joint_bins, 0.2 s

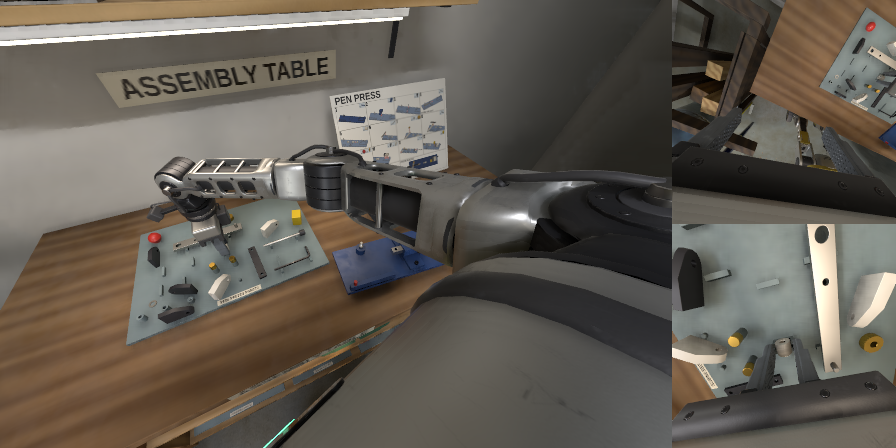R joints 70 4 -78 49 -112 85 -33, 547 -33 885, 0 0 -100, 98 -22 0, 26. L joints -26 134 36 81 128 -97 17, 437 362 1250, 0 0 -100, 0 -100 0, 110. Torso joints 473. Base. Head -38 48. Camera 102 -49 1345, 53 -41 -74, -62 -79 0

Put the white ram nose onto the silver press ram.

128 128 128 128 128 128 128 60 128 128 128 128 128 128 128 255 128 128 128 128 128 128
